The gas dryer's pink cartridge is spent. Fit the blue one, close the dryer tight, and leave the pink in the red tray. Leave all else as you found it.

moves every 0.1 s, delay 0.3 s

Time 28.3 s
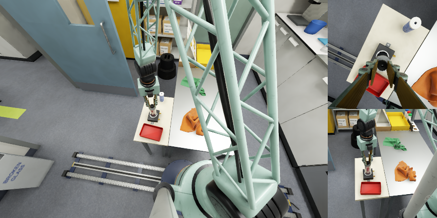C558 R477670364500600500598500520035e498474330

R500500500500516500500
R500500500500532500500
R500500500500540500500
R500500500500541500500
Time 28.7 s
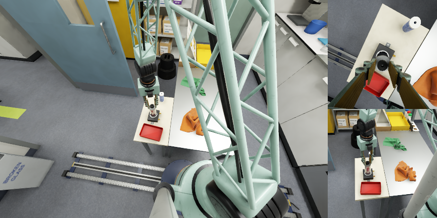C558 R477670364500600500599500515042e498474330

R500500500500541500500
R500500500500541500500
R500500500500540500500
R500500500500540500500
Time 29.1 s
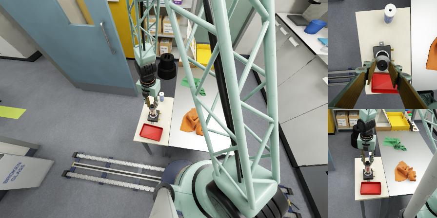C558 R477670364500600500590500457042e498474330

R500500500500541500500
R500500500500541500500
R500500500500541500500
R500500500500541500500
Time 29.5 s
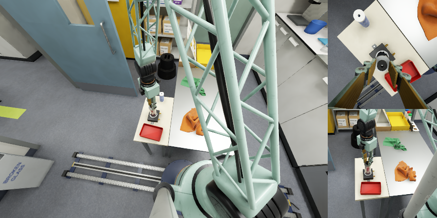C558 R477670364500600500549500413042e498474330

R500500500500540500500
R500500500500540500500
R500500500500541500500
R500500500499541500500
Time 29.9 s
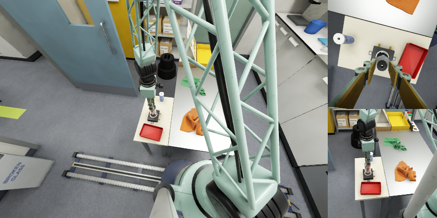C558 R477670364500600500488500401042e498474330

R500500500499541500500
R500500500500541500500
R500500500500540500500
R500500500500540500500
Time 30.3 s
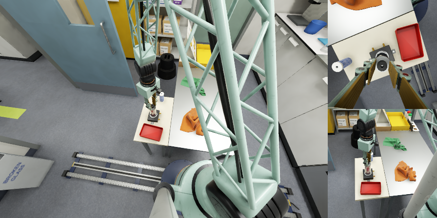C558 R477670364500600500432500426042e498474330

R500500500500541500500
R500500499500541500500
R500500500500541500500
R500500501500540500500
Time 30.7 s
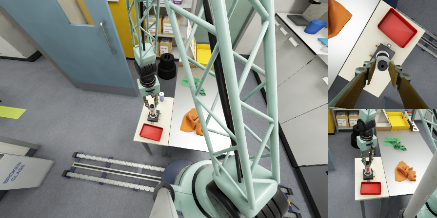C558 R477670364500600500402500480042e498474330

R500500500500540500500
R500500500500541500500
R500500500500541500500
R500500500500541500500
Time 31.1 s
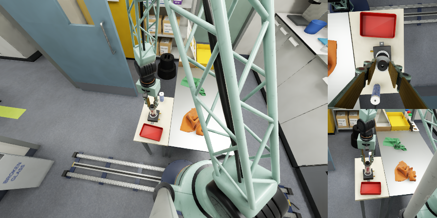C558 R477670364500600500409500541042e498474330

R500500500500541500500
R500500500500540500500
R500500500500540500500
R500500500500541500500
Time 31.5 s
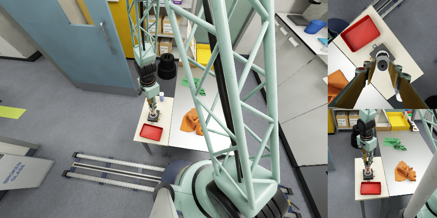C558 R477670364500600500450500587042e497474330

R500500500500541500500
R500500500500540500500
R500500500500540500500
R500500500500528500500
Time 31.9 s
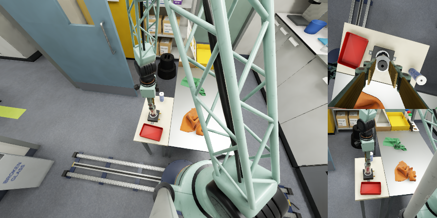C558 R477670364500600500510500599042e497474330

R500500500500512500500
hold
R500500500500499500460
R500500500500499500460
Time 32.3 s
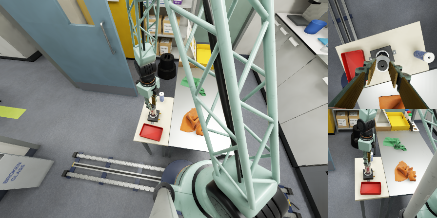C558 R477670364500600500556500583042e498474330

R500500500500500500460
R500500500500500500460
hold
hold
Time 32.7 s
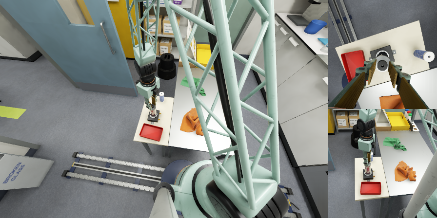C558 R477670364500600500556500583035e498474330

R500500500500499500500
R500500500500487500500
R500500500500471500500
R500500500500462500500
R500500500500459500500
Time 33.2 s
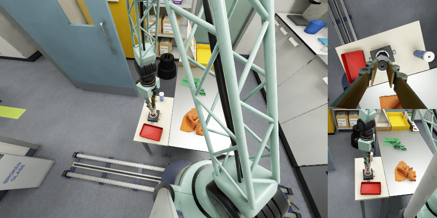C558 R477670364500600500555500583028e498474330

R500500499500459500500
R500500499500459500500
R500500499500459500500
R500500499500460500500
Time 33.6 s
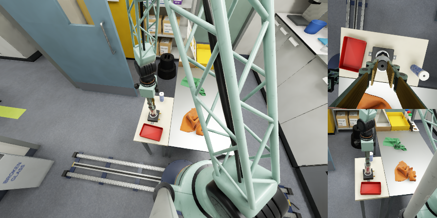C558 R477670364500600500506500600028e498474330

R500500499500460500500
R500500499500459500500
R500500499500459500500
R500500499500459500500
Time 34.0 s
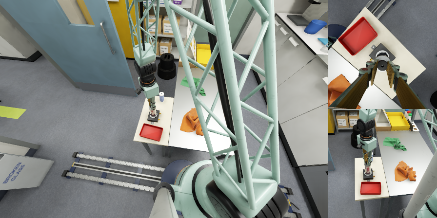C558 R477670364500600500447500585028e497474330

R500500499500459500500
R500500499500459500500
R500500499500459500500
R500500499500459500500
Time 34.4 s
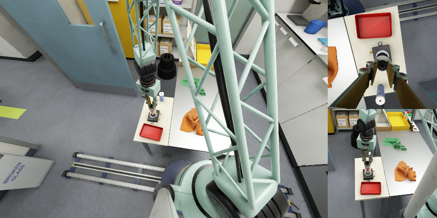C558 R477670364500600500407500538028e497474330

R500500499500460500500
R500500499500460500500
R500500499500459500500
R500500499500459500500
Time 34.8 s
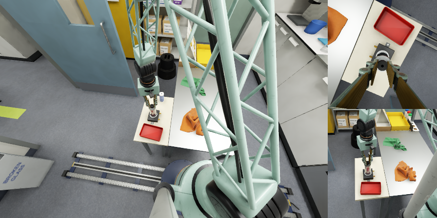C558 R477670364500600500403500476028e498474330

R500500499500459500500
R500500499500459500500
R500500499500459500500
R500500499500459500500
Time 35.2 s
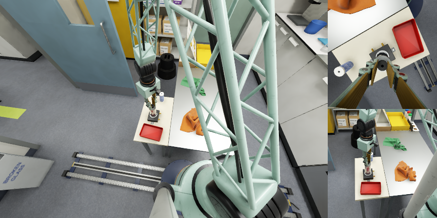C558 R477670364500600500435500424028e498474330

R500500499500459499500
R500500499500460500500
R500500499500460500500
R501500500500459499500
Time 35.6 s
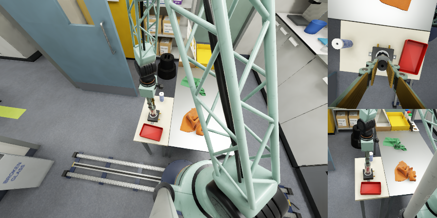C558 R477670364500600500492500400028e498474330

R500500500500459500500
R500500500500459500500
R500500500500459500500
R500500500500459500500
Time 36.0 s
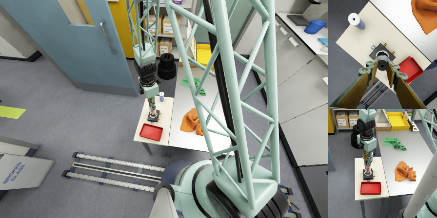C558 R477670364500600500551500414028e498474330

R500500500500459500500
R500500500500459500500
R500500500500460500500
R500500500500469500500
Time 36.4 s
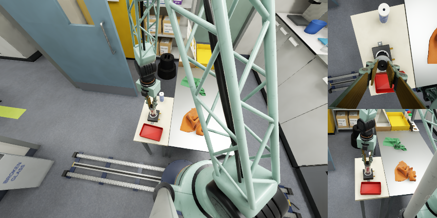C558 R477670364500600500592500461028e497474330

R500500500500485500500
hold
hold
R500500500500501500513
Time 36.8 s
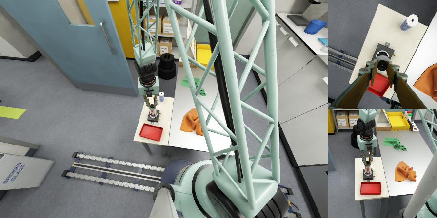C558 R477670364500600500599500516028e498474330

hold
hold
hold
hold
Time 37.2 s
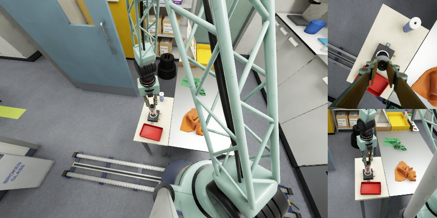C558 R477669364500600500598500519028e498474330

hold
R500500500500502500500
R500500500500517500500
R500500500500532500500
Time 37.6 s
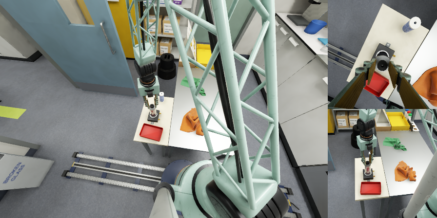C558 R477670364500600500598500519042e498474330

R500500500500539500500
R500500500500540500500
R500500500500540500500
R500500500500540500500
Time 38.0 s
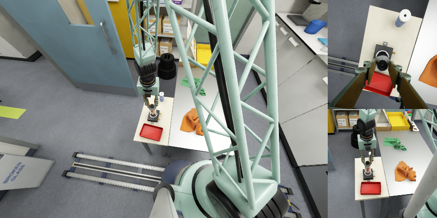C558 R477670364500600500599500487042e498474330

R500500500500540500500
R500500500500540500500
R500500500500540500500
R500500500500540500500
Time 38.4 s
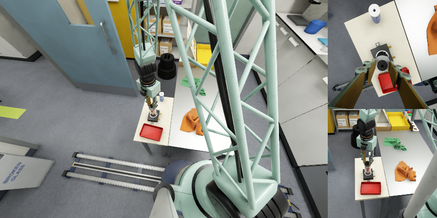C558 R477670364500600500573500432042e498474330

R500500500500540500500
R500500500500540500500
R500500500500539500500
R500500500500539500500
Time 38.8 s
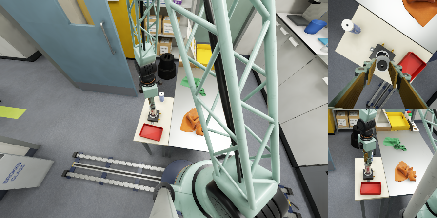C558 R477670364500600500521500402042e498474330

R500500500500540500500
R500500500500540500500
R500500500500540500500
R500500500500540500500
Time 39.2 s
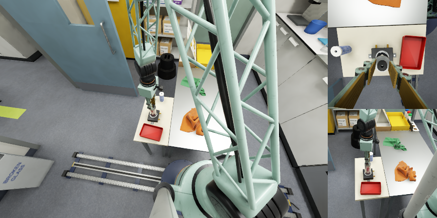C558 R477670364500600500461500408042e498474330

R500500500499540500500
R500500500499540500500
R500500500500540500500
R500500500500539500500
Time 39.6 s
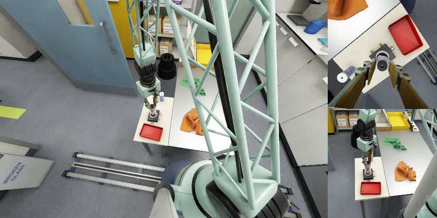C558 R477670364500600500419500441042e498474330

R500500500500539500500
R500500500500540500500
R500500499500540500500
R500500500500540500500
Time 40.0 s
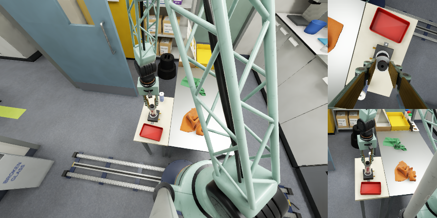C558 R477670364500600500400500505042e498474330

R500500500500540500500
R500500500500540500500
R500500500500540500500
R500500500500540500500
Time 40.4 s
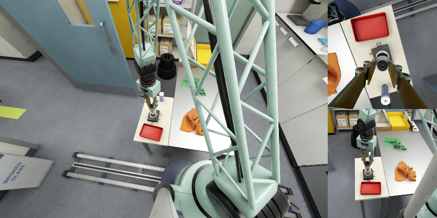C558 R477670364500600500421500562042e498474330

R500500500500535500500
R500499500500519500500
R500500500500505500500
hold
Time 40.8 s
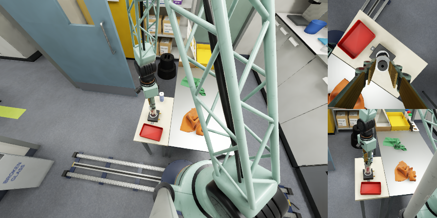C558 R477670364500600500471500596042e498474330

R500500500500500500460
R500500500500500500460
R500500500500499500460
R500500500500499500467
R500500499500500500500
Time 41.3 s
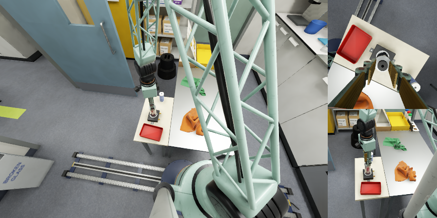C558 R477669364500600500481500598042e498474330

hold
R500500499500495500500
R500500499500480500500
R500500499500466500500
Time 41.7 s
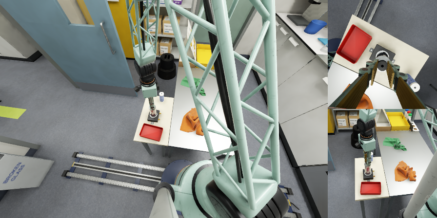C558 R477669364500600500481500598029e498474330

R500500499500460500500
R500499499500459500500
R500499499500458500500
R500499499500459500500
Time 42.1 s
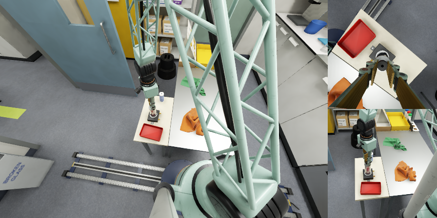C558 R477669364500600500462500592028e498474330

R500499499500459500500
R500499499500459500500
R500499499500459500500
R500499499500459500500
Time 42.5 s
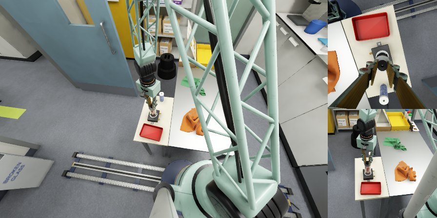C558 R477669364500600500411500546028e498473330

R500498499500459500500
R500498499500459500500
R500498499500459500500
R500498499500459500500
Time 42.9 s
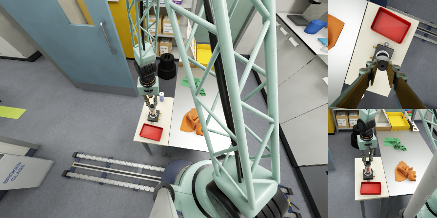C558 R477669364500600500401500486028e498473330

R500498499500459500500
R500498499500459500500
R500498499500459500500
R500497499500459500500
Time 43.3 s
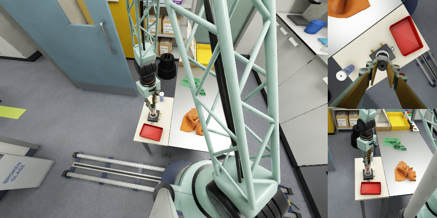C558 R477669364500600500427500431028e498473330

R500497499500459500500
R500497499500459500500
R500497499500459500500
R500497499500459500500
